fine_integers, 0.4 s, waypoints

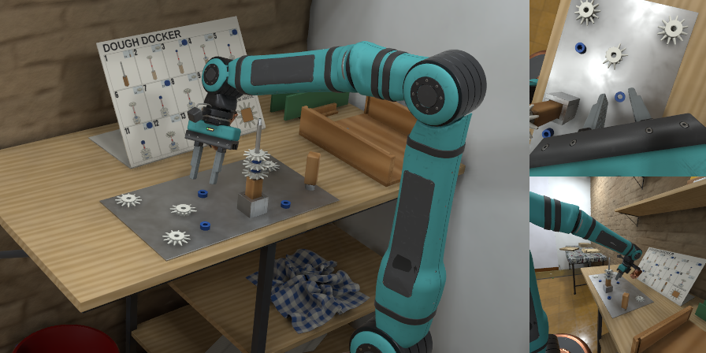R 524 175 875, -21 35 -91, 86 50 0, 38. Camera -871 1191 1820, 67 -57 -48, -61 -79 8
52404,17528,87486,-13750,-23946,-2879,3772

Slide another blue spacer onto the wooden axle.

52528,17469,83984,-13757,-23943,-2883,3772
